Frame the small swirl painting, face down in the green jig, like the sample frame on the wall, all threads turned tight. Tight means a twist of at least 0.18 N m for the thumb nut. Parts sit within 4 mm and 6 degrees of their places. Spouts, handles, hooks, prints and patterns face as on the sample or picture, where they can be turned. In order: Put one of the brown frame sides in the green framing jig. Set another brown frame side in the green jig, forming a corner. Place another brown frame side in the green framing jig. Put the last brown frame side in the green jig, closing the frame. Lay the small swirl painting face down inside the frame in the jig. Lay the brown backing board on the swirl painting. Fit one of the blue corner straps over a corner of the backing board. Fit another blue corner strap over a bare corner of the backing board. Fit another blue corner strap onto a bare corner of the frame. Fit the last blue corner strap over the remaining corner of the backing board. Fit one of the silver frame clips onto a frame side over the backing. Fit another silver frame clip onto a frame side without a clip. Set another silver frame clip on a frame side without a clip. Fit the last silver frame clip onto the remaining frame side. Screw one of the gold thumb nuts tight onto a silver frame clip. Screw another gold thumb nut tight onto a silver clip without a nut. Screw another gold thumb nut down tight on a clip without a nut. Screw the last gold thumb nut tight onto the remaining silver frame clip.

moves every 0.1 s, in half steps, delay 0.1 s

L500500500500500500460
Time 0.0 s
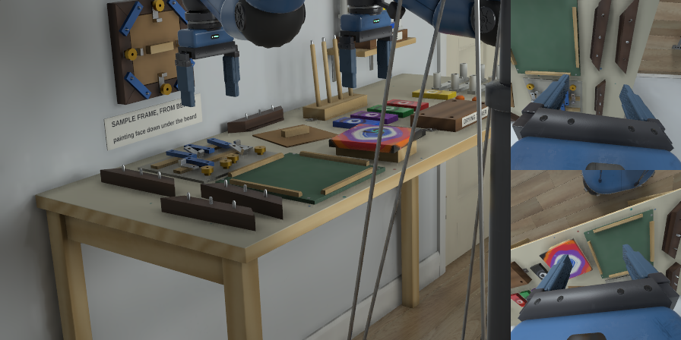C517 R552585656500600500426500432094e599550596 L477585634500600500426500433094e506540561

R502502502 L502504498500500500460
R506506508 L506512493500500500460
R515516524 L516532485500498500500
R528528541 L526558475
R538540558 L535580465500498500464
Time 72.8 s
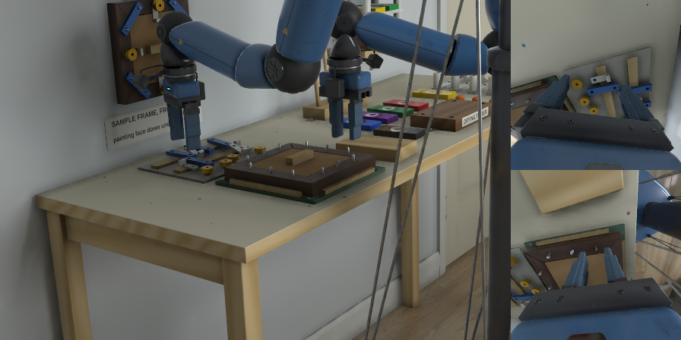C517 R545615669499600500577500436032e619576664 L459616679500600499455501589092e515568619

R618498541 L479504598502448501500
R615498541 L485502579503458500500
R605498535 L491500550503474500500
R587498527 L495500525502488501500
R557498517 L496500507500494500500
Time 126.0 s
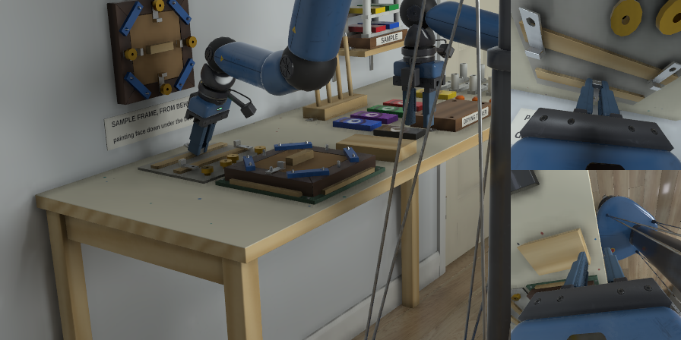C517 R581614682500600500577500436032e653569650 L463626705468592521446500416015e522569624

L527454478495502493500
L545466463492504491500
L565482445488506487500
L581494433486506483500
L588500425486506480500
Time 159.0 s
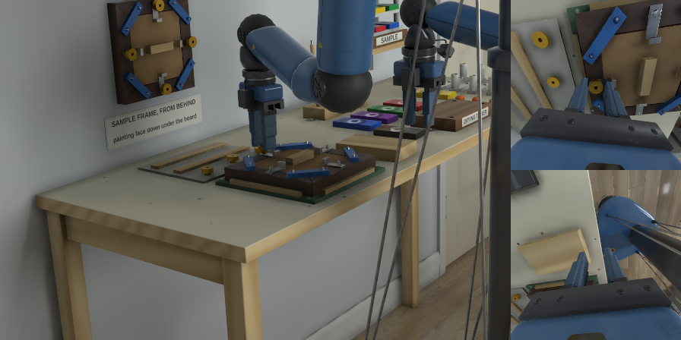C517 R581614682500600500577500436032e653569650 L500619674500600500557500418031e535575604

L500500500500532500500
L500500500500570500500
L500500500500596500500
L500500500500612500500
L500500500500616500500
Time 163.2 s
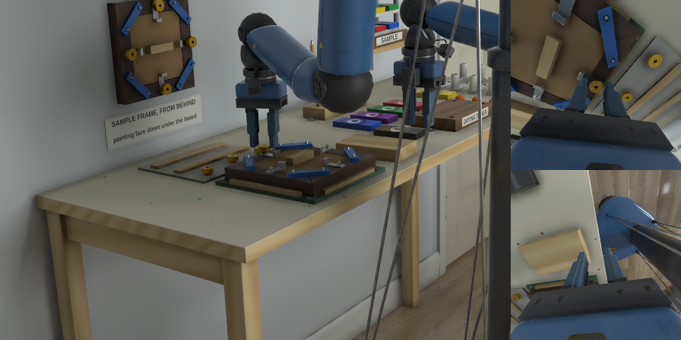C517 R581614682500600500577500436032e653569650 L500619674500600500403500523031e535575603

L500500500500382500500
L500500500500382500500
L498498499500382500500
L500498500500382500500
L500500500500382500500
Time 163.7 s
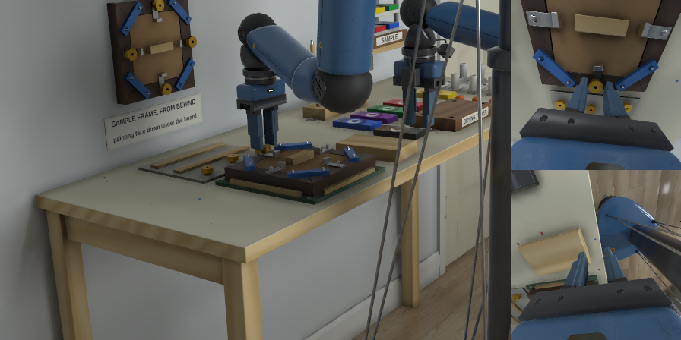C517 R581614682500600500577500436032e653569650 L500619674500600500437500422031e535575603

L500500500500384500500
L500502500502386501500
L500502500502396501500
L500504500501412498483
L500502500501446498500
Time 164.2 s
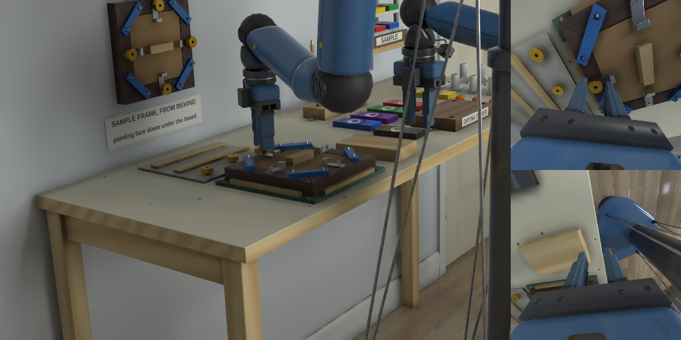C517 R581614682500600500577500436032e653569650 L500619674500600500539500408031e535575603

L500500500500484500500
L500500500500532500500
L500500500500572500500
L500500500500598500500
L500500500500610500500
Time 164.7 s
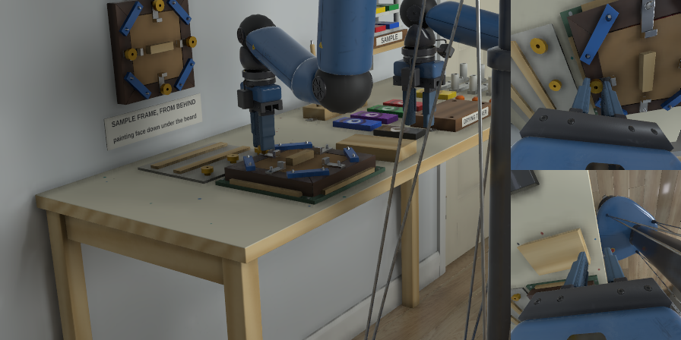C517 R581614682500600500577500436032e653569650 L500619674500600500536500407023e535575603

L501500498500616500500
L501500498500618500500
L501500498500618500500
L501500498500618500500
L501500498500618500500
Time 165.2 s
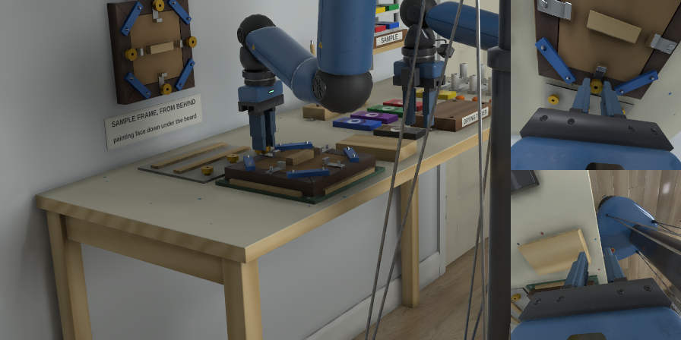C517 R581614682500600500577500436032e653569650 L500619674500600500434500425023e535575603

L501500498500618500500
L500500500500618500500
L500500500500618500500
L498500499500618500500
L498500499500618500500
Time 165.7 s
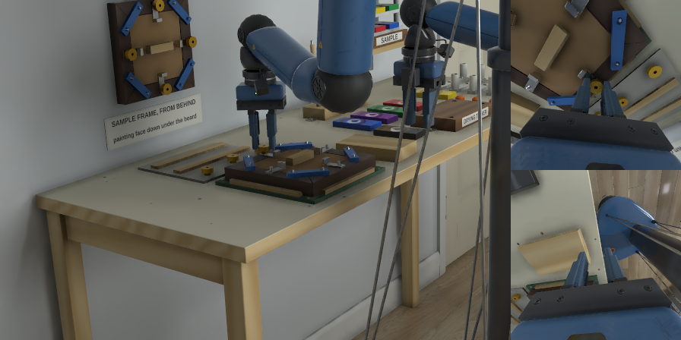C517 R581614682500600500577500436032e653569650 L500619674500600500404500527023e535575603

L500500500500618500500
L500500500500618500500
L500500500500618500500
L500500500500618500500
L500500500500618500500
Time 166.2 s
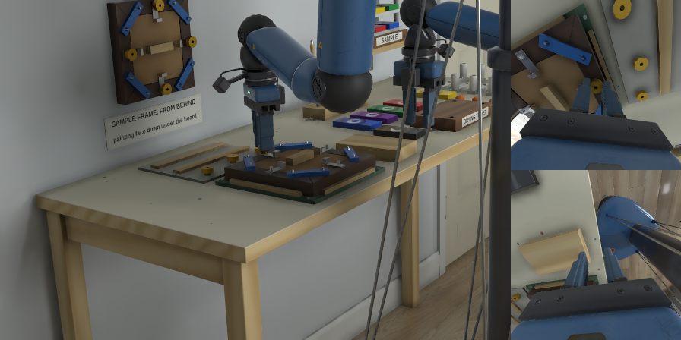C517 R581614682500600500577500436032e653569650 L500619674500600500482500598023e535575603

L500500500500616500500
L500502500500604500500
L500502500500586500510
L500500500500554500508
L500500500500522500500
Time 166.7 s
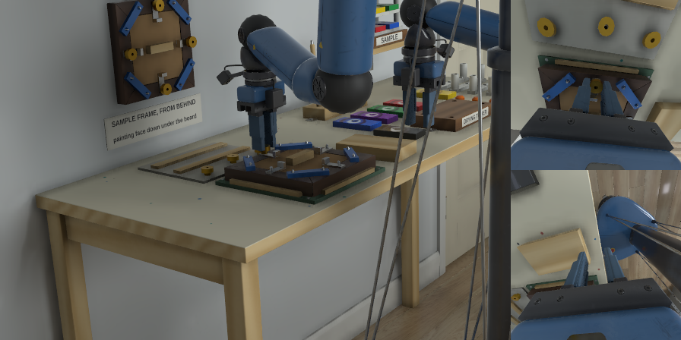C517 R581614681500600500577500436032e653569650 L500620674500600500573500568023e535575603

hold
L500500500
hold
hold
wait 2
L500496500500464500500
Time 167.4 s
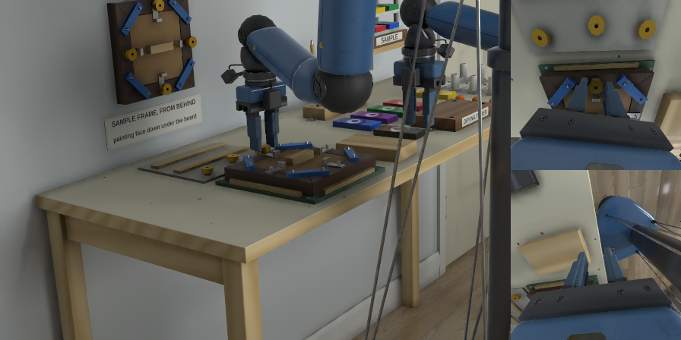C517 R581614682500600500577500436032e653569650 L500620674500600500580500560031e535575603

L500492500500424500500
L500494500500402500500
L500498500500390500500
L500500500500384500500
L500500500500382500500
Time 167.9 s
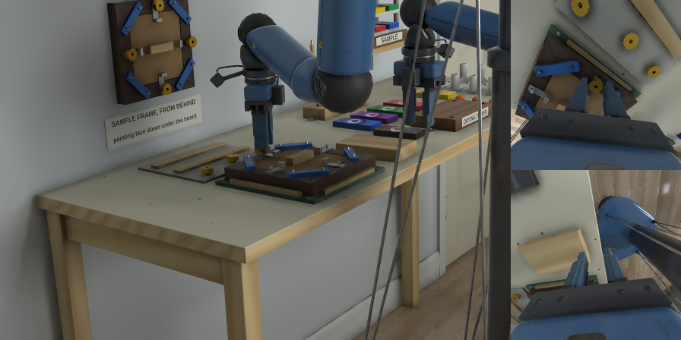C517 R581614682500600500577500436032e653569650 L500619674500600500511500599031e535575603

L500500500500382500500
L500498500500382500500
L500498500500382500500
L500500500500382500500
L500500500500382500500
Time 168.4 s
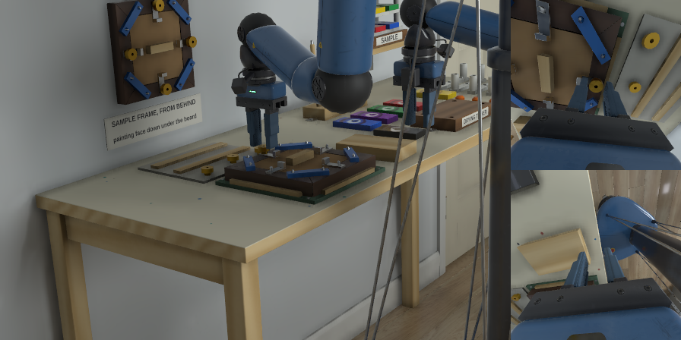C517 R581614682500600500577500436032e653569650 L500619674500600500415500553031e535575603

L500500500500382500500
L500500500500384500500
L500500500500384500500
L500500500500382500500
L500500500500382500500
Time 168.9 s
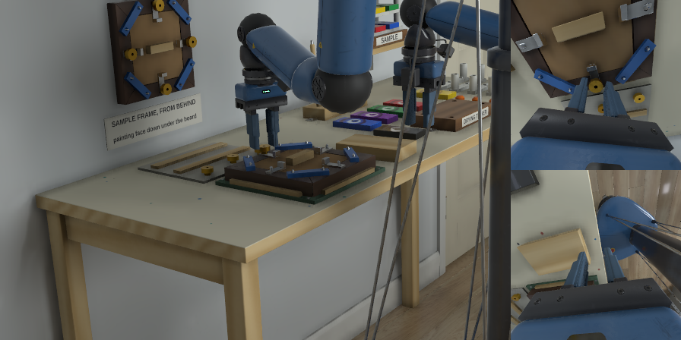C517 R581614682500600500577500436032e653569650 L500619674500600500415500447031e535575603

L500498500500382500500
L500498500500382500500
L500500500500384500500
L500502500500386500500
L500502500500396500500
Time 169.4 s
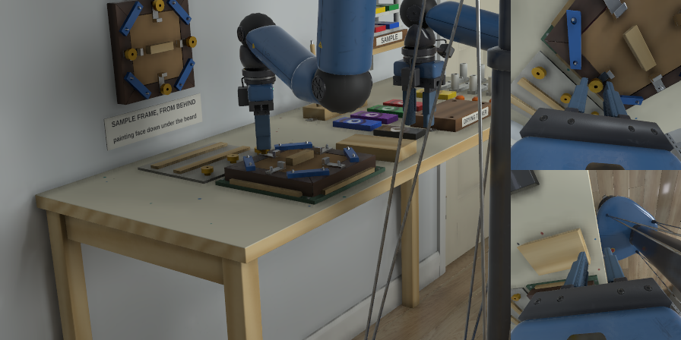C517 R581614682500600500577500436032e653569650 L500619674500600500510500401031e535575604

L500504500500412500483
L501504498500446500500
hold
L500498500500518500500
L500498500500548500500
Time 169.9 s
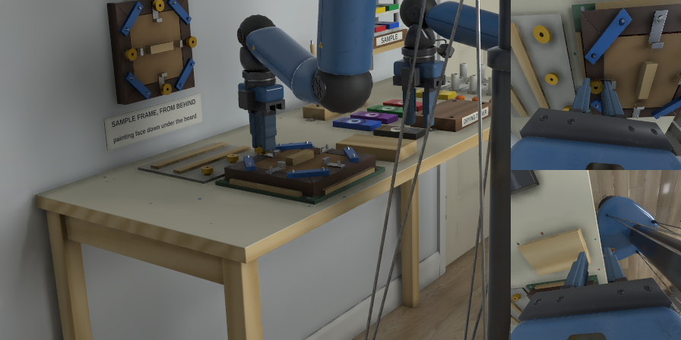C517 R581614682500600500577500436032e653569650 L500620674500600500558500418023e535575603

L500498500500578500500
L500498500502602501500
L500498500500610500500
L500498500500612500500
L500498500500612500500
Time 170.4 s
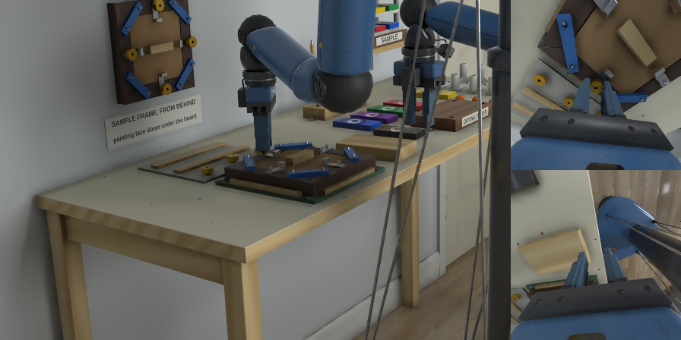C517 R581614682500600500577500436032e653569650 L500620674500600500477500403023e535575603

L500498500500612500500
L500500500501612498500
L500498500501612498500
L500498500500612500500
L500500500500612500500
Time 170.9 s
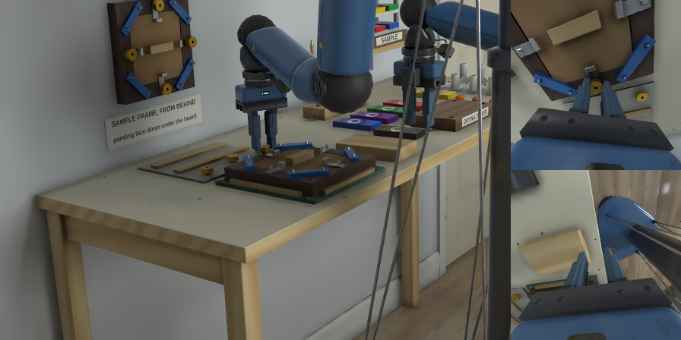C517 R581614682500600500577500436032e653569650 L500620674500600500404500473023e535575603

L500498500500612500500
L500498500500612500500
L500498500500612500500
L500498500500612500500
L500500500500612500500
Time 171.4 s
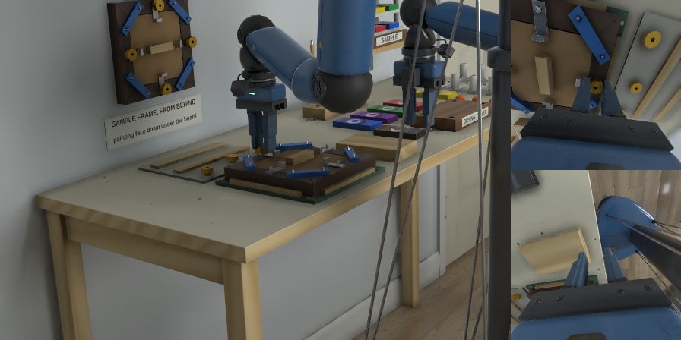C517 R581614682500600500577500436032e653569650 L500620674500600500430500571023e535575603

L500500500500608500500
L500498500500588500500
L500498500500564500500
L500498500500536500500
hold
